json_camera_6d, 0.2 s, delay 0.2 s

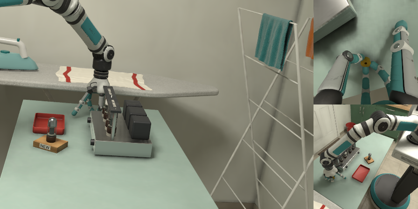R -248 32 1858, -14 95 28, -34 -31 89, 21, tips 0 -19 146, 100 -33 140, 11 15 146, -10 15 147, -95 -30 144. Camera 603, 14 -95 -28
{"arm": {"position": [-0.248, 0.032, 1.858], "rotation": [-0.931, -0.034, -0.363, -0.335, -0.312, 0.889], "gripper": 0.021, "thumb": [0.000, -0.019, 0.146], "index": [0.100, -0.033, 0.140], "middle": [0.011, 0.015, 0.146], "ring": [-0.010, 0.015, 0.147], "little": [-0.095, -0.030, 0.144]}}

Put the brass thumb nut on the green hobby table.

{"arm": {"position": [-0.248, 0.032, 1.858], "rotation": [-0.931, -0.035, -0.364, -0.336, -0.312, 0.889], "gripper": 0.021, "thumb": [0.000, -0.020, 0.146], "index": [0.099, -0.032, 0.141], "middle": [0.011, 0.016, 0.146], "ring": [-0.011, 0.016, 0.147], "little": [-0.095, -0.030, 0.144]}}
